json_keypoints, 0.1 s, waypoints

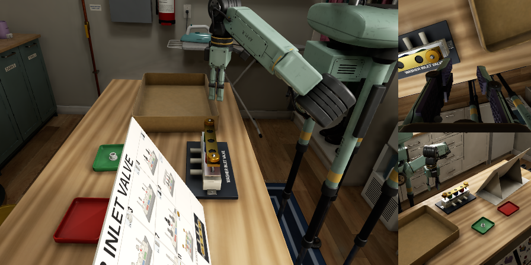R 548 74 1068, 0 0 -100, -28 -96 0, 40. Base. Camera 638 844 1383, -4 -85 -52, -100 2 4
{"arm": {"points": [548.6, 74.4, 1187.9, 556.6, 102.7, 1067.8, 539.6, 45.2, 1068.1]}, "base": [0.0, 0.0, 0.000]}

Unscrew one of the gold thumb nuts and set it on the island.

{"arm": {"points": [569.0, 139.5, 1159.9, 580.2, 167.6, 1040.0, 559.0, 111.4, 1039.9]}, "base": [-0.2, 0.1, 0.000]}
